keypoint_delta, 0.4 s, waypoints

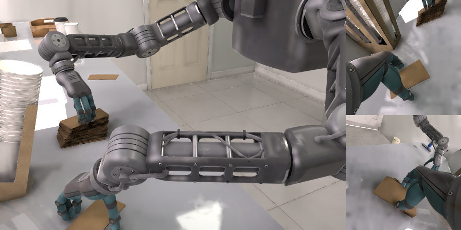R -271 412 813, 2 100 -1, 67 -2 -74, 52, tips 15 12 124, 22 77 126, 4 80 125, -12 74 122. L -160 459 447, -2 100 1, 90 2 -44, 87, tips 15 5 124, 21 -97 125, 4 -97 125, -12 -97 122. Base. Camera 472, 0 45 89, 100 0 0

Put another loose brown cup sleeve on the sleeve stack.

R501501501503500497497500503t500499501i499505500m500505500r500510501 L502501500479500511521500492t500488501i500511500m500512500r500512500 B500500500
